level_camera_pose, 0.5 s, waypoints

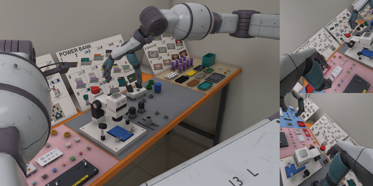R -72 399 876, 0 100 1, -99 0 15, 108, tips 21 -6 153, 30 122 155, 6 122 155. L -297 384 565, 0 100 0, 49 0 -87, 42, tips 21 -27 153, 30 -89 155, 6 -89 154. Base. Camera 608, -1 47 88, 100 2 0
R482600469500600501401500515108t500500500i500500500m500500500 L426596391500600500549500413042t500500500i500500500m500500500 B500500500

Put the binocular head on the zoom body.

R485602486501600501430500571107t500501500
